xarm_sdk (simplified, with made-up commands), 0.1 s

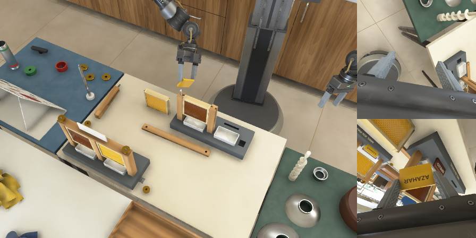R 484 -308 178, 71 8 -70, -61 57 -55, 69. L 471 296 189, 33 -19 -93, 58 -73 35, 86. Base. Camera 1404 -72 1210, -55 -17 -82, -28 96 -1
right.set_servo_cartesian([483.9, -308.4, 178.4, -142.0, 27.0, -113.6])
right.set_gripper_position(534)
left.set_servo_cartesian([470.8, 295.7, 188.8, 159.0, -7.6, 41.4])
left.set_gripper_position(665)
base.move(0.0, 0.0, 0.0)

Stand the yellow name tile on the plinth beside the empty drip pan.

right.set_servo_cartesian([503.1, -255.3, 173.0, -147.9, 33.2, -128.6])
right.set_gripper_position(488)
left.set_servo_cartesian([470.8, 296.1, 188.6, 159.0, -7.5, 41.4])
